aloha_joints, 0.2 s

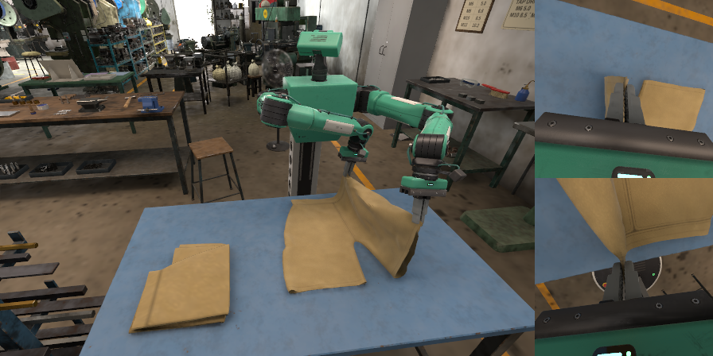R joints 104 5 -105 110 100 -80 101, 411 58 952, 0 -14 -99, 1 -99 14, 4. L joints 93 17 -85 59 -101 75 44, 832 99 1050, 39 -12 -91, 1 -99 13, 3. Torso joints 616. Base. Camera 1361 -388 1564, -84 8 -54, 11 99 -1
[1.629, 0.305, -1.483, 1.027, -1.757, 1.309, 0.770, 0.03, 1.811, 0.087, -1.828, 1.921, 1.748, -1.404, 1.766, 0.04, 0.616, 0.000, 0.000, 0.000]

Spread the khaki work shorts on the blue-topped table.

[1.651, 0.224, -1.507, 0.974, -1.781, 1.337, 0.790, 0.02, 1.810, 0.162, -1.818, 1.983, 1.730, -1.376, 1.757, 0.01, 0.616, 0.000, 0.000, 0.000]
